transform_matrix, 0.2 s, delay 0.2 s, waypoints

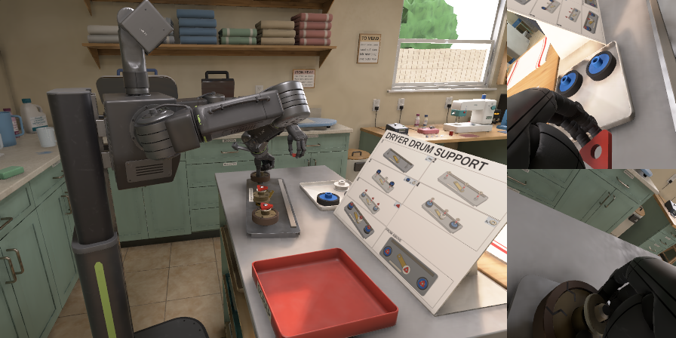R 474 59 49, 0 0 -100, 77 64 0, 11, tips 14 22 91, 15 56 91, 5 36 60, -8 34 56, -17 33 50. L 632 66 111, 0 0 -100, -10 99 0, 29, tips 14 -18 104, 20 -60 105, 5 -60 105, -9 -36 47, -18 -35 43. Base. Camera -36 -900 434, 42 85 -31, 90 -45 -1
right matrix: -0.640 0.769 0.002 0.474 0.769 0.640 0.000 0.059 -0.002 0.001 -1.000 0.049; gripper: 0.011; thumb: 0.014 0.022 0.091; index: 0.015 0.056 0.091; middle: 0.005 0.036 0.060; ring: -0.008 0.034 0.056; little: -0.017 0.033 0.050
left matrix: -0.995 -0.102 -0.002 0.632 -0.102 0.995 0.002 0.066 0.002 0.002 -1.000 0.111; gripper: 0.029; thumb: 0.014 -0.018 0.104; index: 0.020 -0.060 0.105; middle: 0.005 -0.060 0.105; ring: -0.009 -0.036 0.047; little: -0.018 -0.035 0.043
base: 0.000 0.000 0.000

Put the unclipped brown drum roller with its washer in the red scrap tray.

right matrix: -0.640 0.769 0.000 0.474 0.769 0.640 -0.005 0.059 -0.004 -0.003 -1.000 0.045; gripper: 0.000; thumb: 0.015 0.028 0.088; index: 0.016 0.051 0.089; middle: 0.005 0.036 0.058; ring: -0.008 0.034 0.052; little: -0.018 0.033 0.047
left matrix: -0.995 -0.102 -0.002 0.633 -0.102 0.995 0.002 0.067 0.002 0.002 -1.000 0.111; gripper: 0.014; thumb: 0.015 -0.028 0.102; index: 0.019 -0.054 0.104; middle: 0.005 -0.056 0.103; ring: -0.008 -0.034 0.048
